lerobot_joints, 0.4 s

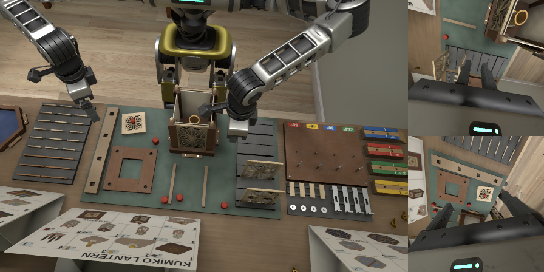R joints 115 59 -104 110 -76 93 110, 406 -263 1082, 0 0 -100, -87 -50 0, 110. L joints 119 33 -117 94 -66 78 -37, 467 150 1071, 1 0 -100, -100 2 -1, 24. Torso joints 454. Base. Camera 822 78 1746, -45 -1 -89, -8 100 3
{"right_j1.pos": 114.5, "right_j2.pos": 59.4, "right_j3.pos": -104.1, "right_j4.pos": 110.1, "right_j5.pos": -76.1, "right_j6.pos": 92.7, "right_j7.pos": 109.5, "right_grip.pos": 100, "left_j1.pos": 119.4, "left_j2.pos": 32.6, "left_j3.pos": -117.2, "left_j4.pos": 94.3, "left_j5.pos": -66.3, "left_j6.pos": 78.4, "left_j7.pos": -37.4, "left_grip.pos": 22, "t1.pos": 454.4, "forward.pos": 0.0, "left.pos": 0.0, "turn_left.pos": 0.0}

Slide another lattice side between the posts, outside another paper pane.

{"right_j1.pos": 114.4, "right_j2.pos": 59.4, "right_j3.pos": -104.2, "right_j4.pos": 110.1, "right_j5.pos": -76.2, "right_j6.pos": 92.6, "right_j7.pos": 109.5, "right_grip.pos": 100, "left_j1.pos": 116.0, "left_j2.pos": 40.4, "left_j3.pos": -120.2, "left_j4.pos": 86.6, "left_j5.pos": -69.7, "left_j6.pos": 78.8, "left_j7.pos": -51.4, "left_grip.pos": 22, "t1.pos": 455.8, "forward.pos": -0.2, "left.pos": 0.0, "turn_left.pos": 0.0}
